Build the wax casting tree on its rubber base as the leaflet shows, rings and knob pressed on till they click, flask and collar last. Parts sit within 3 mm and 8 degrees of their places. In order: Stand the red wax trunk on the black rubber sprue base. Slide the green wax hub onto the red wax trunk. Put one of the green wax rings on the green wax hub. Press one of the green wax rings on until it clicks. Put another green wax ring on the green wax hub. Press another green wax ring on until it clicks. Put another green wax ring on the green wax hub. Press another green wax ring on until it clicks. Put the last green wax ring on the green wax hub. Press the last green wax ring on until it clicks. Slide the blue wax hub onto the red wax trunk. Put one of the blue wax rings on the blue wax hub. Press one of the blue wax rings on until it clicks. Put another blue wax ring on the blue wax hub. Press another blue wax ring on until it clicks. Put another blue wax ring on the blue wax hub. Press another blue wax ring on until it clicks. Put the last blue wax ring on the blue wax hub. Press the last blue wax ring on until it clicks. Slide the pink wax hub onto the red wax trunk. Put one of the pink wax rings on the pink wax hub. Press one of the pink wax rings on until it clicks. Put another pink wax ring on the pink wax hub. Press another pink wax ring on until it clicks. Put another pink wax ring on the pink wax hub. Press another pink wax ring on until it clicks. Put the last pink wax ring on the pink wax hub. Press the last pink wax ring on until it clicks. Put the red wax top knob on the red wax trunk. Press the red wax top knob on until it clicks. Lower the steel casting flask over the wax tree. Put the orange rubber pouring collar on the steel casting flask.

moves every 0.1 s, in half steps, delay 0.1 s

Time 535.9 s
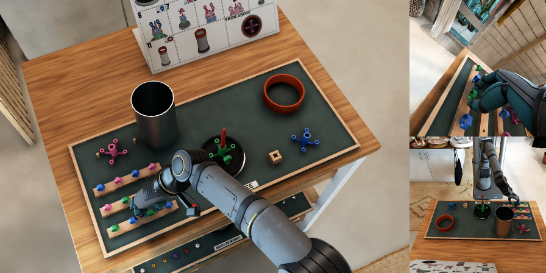C562 R465732328500600500402500482016t513526604i520555605m505554604e541662276

Rt502520492i499488496m500492496
Rt502516494m500494498
Rt503510497i499490497m500499501
R503500497t504505499i498491498m500503502
Rt505502500i498493498m500504502
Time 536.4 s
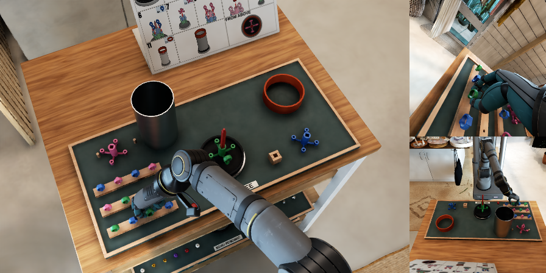C562 R465732328500600500402500482008t510530603i521555605m505546602e541662276

Rt504500501i498494499m500504502
Rt503500501m500504502
Rt501500500i499496499
Rm500503500
Ri500498499m500502500
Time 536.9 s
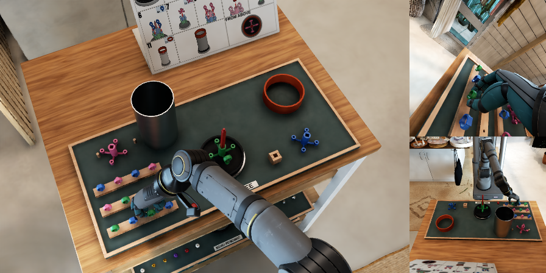C562 R465732328500600500402500482015t514525605i520554606m505552605e541662276

Rt500501500
Ri500499500
R503498499t500503499i500498500
R503484499t500504499m500499500
R504470501t500503499
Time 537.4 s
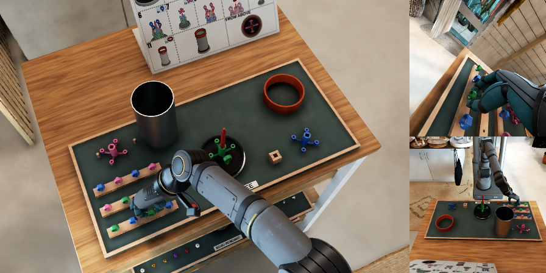C562 R465732328500600500402500482017t513524605i520554605m505554605e541662276

R512458518i499497499
R522454536500498500500t501501500
R539458566m500501500e473516548
R550464588500496500500
R561472598i500498500
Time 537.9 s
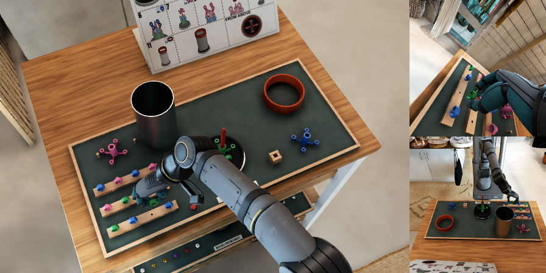C562 R467724333500600500402500481017t513524605i520554605m505553605e541662277

R567478603500496500500t500503499
R573484601t500504499m500499500
R578486599500496500500t500503499
R582488592t500502500
R590490584m500501500
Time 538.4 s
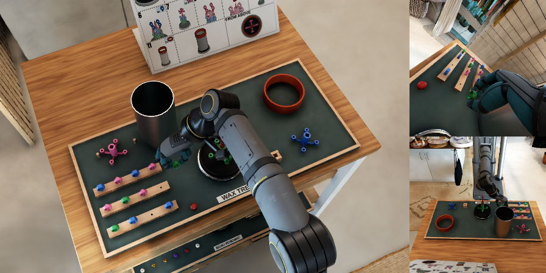C562 R481719355500600499402500479016t513525604i520554606m505553605e538666289

R597492572500500500500t500501500
R596494556
R583498536
R563504516
R536506501t500501500i500499500
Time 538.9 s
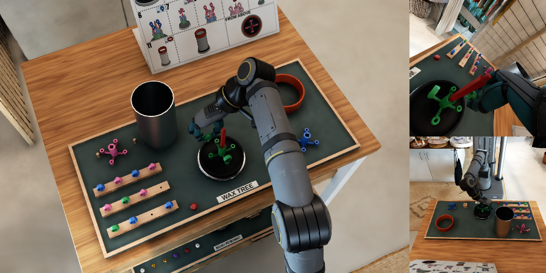C562 R499717371500600499402500478017t513524605i520554606m505554605e540671299

hold
hold
R501502496
hold
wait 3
R500504494506502502500
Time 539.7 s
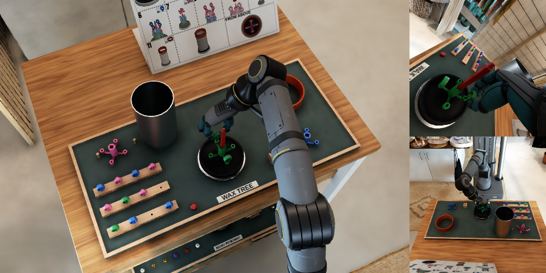C562 R504717372500600499402500478018t513524605i520554606m505554605e542671300

R501508492510502502500
R501512492510502502500
R502514494508502501500
R501512496
hold
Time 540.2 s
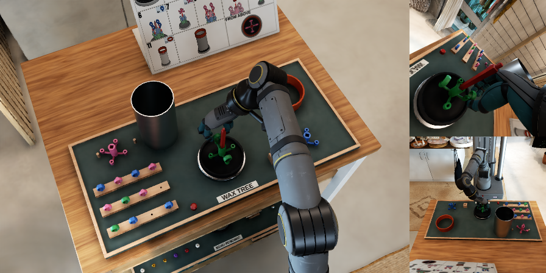C562 R503719372499600504402500479018t513524605i520554606m505554605e542669297

hold
hold
hold
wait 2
R503504497498500499500
R503508497
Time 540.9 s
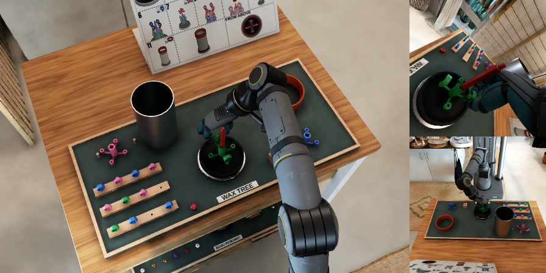C562 R503720372499600505402500480018t513524605i520554606m505554605e542669297

R503508497496500499500t500501500i500499500
Rt500499500i500501500
Rt500498500i500502500m500502500
Rt500497500i500503500m500503500
Ri500503500m500502500
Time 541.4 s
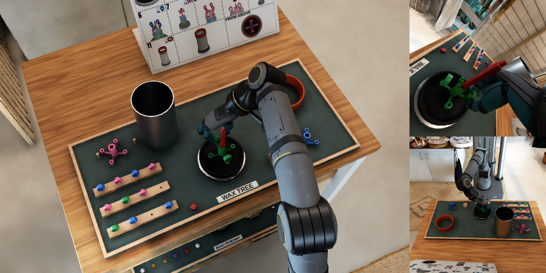C562 R503720372500600503402501480020t513523605i520555606m505555605e542670298

Rt500499500
hold
R501500496t500501500i500499500
Rm500500501
R502496494
R502482494i500500499
R500466494
R493466491501500509500
